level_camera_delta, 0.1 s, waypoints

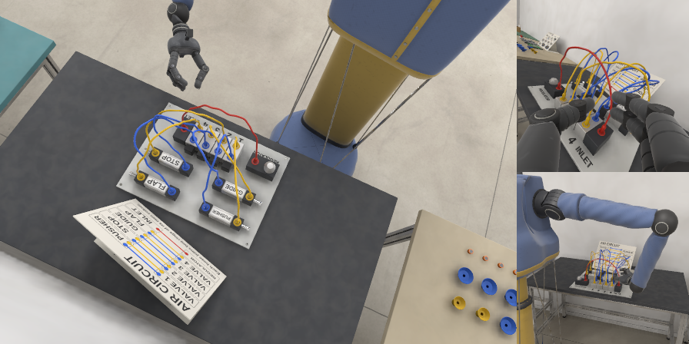R -124 1050 672, 20 13 -97, -93 -29 -23, 26, tips 0 -25 177, 15 24 178, -15 23 178. Base. Camera 1251, 10 94 32, 99 -10 0

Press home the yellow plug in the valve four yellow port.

R519552503504524476499t500500500i500500501m500501500 B500500500
